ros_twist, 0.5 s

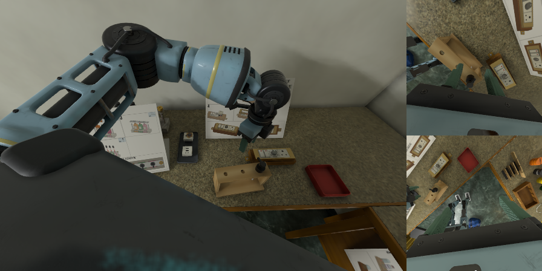R 438 -358 499, 0 0 -100, 0 -100 0, 110. L 464 13 200, 0 1 -100, 93 -38 -1, 50. Base. Head 25 50. Camera 140 32 585, 58 27 -77, 42 -91 0

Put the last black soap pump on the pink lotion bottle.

right_twist: {linear: {x: 0.000, y: 0.000, z: 0.000}, angular: {x: 0.00, y: 0.00, z: 0.00}}
right_gripper: {position: 0.110}
left_twist: {linear: {x: -0.052, y: -0.127, z: -0.025}, angular: {x: -0.01, y: 0.01, z: 0.21}}
left_gripper: {position: 0.050}
cmd_vel: {linear: {x: 0.000, y: 0.000}, angular: {z: 0.000}}
head: {pan: 0.00, tilt: 0.00}
